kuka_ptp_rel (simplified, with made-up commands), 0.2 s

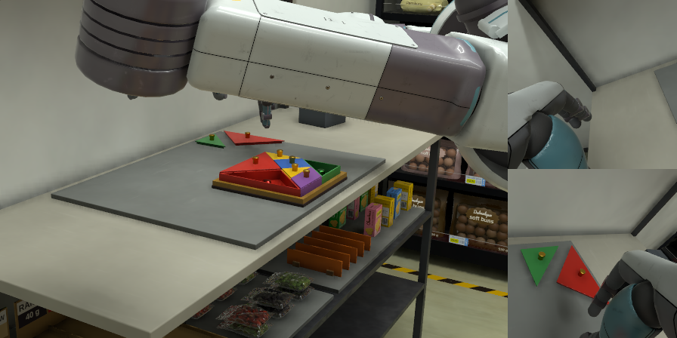R joints -23 82 48 103 48 -85 85, 552 -774 114, 1 1 -100, 25 -97 0, 13, tips 21 34 153, 23 81 155, 9 54 93. L joints 128 27 -79 122 70 -101 91, 597 -63 325, 0 0 -100, -100 0 0, 119, tips 22 14 152, 30 -130 154, 6 -130 154. Torso joints 444. Camera 280 1070 549, 15 -94 -30, -99 -17 2

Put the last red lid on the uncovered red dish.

R: PTP_REL {A1 -0.41, A2 5.58, A3 -2.98, A4 -7.56, A5 3.55, A6 0.23, A7 6.04}
R: GRIP(13.3)
